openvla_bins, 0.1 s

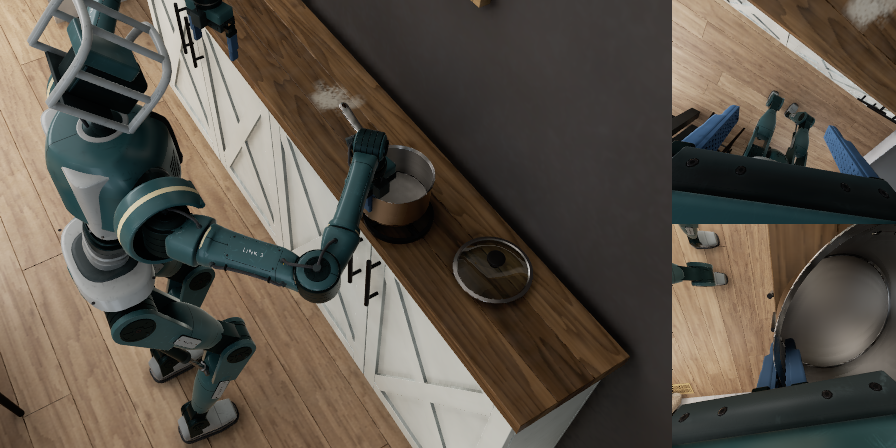R 79 -45 1640, 4 55 83, 76 -56 33, 6. L -287 -427 1716, 1 60 80, 77 50 -38, 110. Camera 2298, 0 -60 -80

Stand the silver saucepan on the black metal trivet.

130 134 125 127 129 127 0 128 128 128 128 128 128 255
